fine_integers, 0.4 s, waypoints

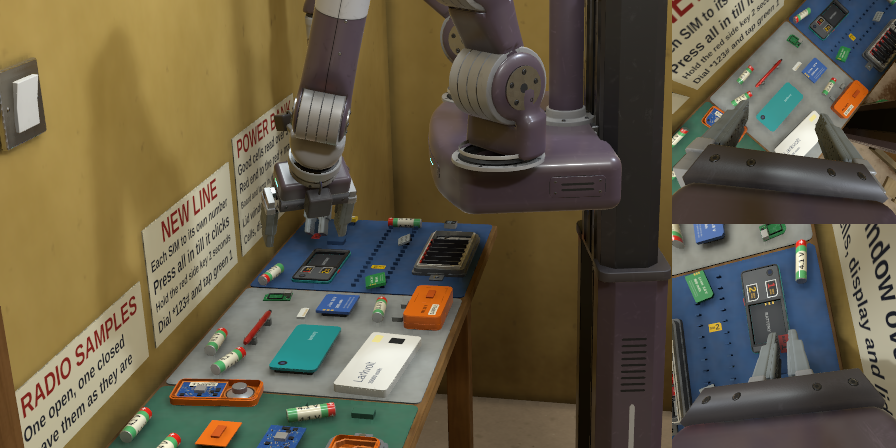R 360 -221 50, 11 51 -86, 97 -23 -1, 15. L 335 238 210, 19 -50 -84, -94 -34 -1, 94. Base. Camera 186 1709 729, 7 -94 -33, -100 -5 -6
35997,-22088,5006,-21431,-16984,-5879,1464,33542,23810,21050,22460,-15807,6601,9400,0,0,0

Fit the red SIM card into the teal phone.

36504,-15111,5028,-21504,-16911,-5893,1300,33537,23864,21041,22449,-15803,6622,9400,-1,2,1
